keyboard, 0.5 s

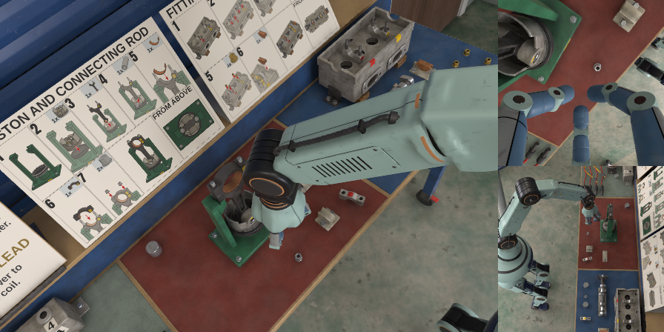R -59 708 318, -6 100 8, 73 10 -68, 17, tips 0 -17 145, 14 8 144, -14 8 144. Base. Camera 863, -14 83 54, 99 17 0

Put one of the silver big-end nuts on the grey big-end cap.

> d20 f94 s11 k3 l3 z9
